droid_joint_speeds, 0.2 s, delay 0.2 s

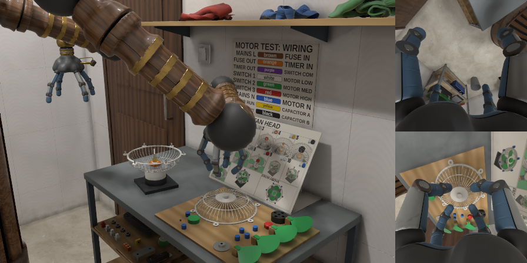R joints 54 48 -90 99 48 -96 113, 639 -224 145, 0 0 -100, 34 -94 0, 66, tips 0 -43 179, 43 0 179, 0 43 179, -43 0 178. L joints -18 70 87 106 -71 -98 3, 561 560 324, 0 0 -100, 0 -100 0, 195, tips 0 110 179, 110 0 179, 0 -110 179, -110 0 179. Torso joints 535. Base. Camera -330 -930 634, 73 62 -28, 64 -77 -1

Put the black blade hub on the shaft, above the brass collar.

[0.31, 0.09, -0.12, -0.37, 0.09, 0.35, -0.74, 0.66, 0.000, 0.000, 0.000, 0.000, 0.000, 0.000, 0.000, 0.000, 0.000, 0.000, 0.000, 0.000, 0.00, -0.01, 0.01, 0.00, 0.01, 0.01, 0.00, 0.00, 0.000, 0.000, 0.000, 0.000, 0.000, 0.000, 0.000, 0.000, 0.000, 0.000, 0.000, 0.000, 0.006, 0.000, 0.000, 0.00]
